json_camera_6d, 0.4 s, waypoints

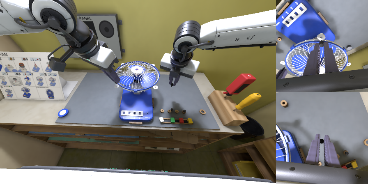R 184 -50 485, 20 37 91, 85 40 -35, 11. L -100 -58 407, 20 36 91, -84 -41 35, 11. Camera 489, 0 -65 -76
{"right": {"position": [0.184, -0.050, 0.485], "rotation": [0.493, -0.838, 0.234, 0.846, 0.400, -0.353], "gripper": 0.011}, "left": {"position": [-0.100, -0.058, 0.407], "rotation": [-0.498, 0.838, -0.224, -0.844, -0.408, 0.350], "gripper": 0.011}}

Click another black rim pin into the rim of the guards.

{"right": {"position": [0.116, -0.174, 0.487], "rotation": [0.500, -0.836, 0.227, 0.842, 0.407, -0.354], "gripper": 0.000}, "left": {"position": [-0.099, -0.058, 0.407], "rotation": [-0.498, 0.838, -0.224, -0.843, -0.407, 0.351], "gripper": 0.000}}
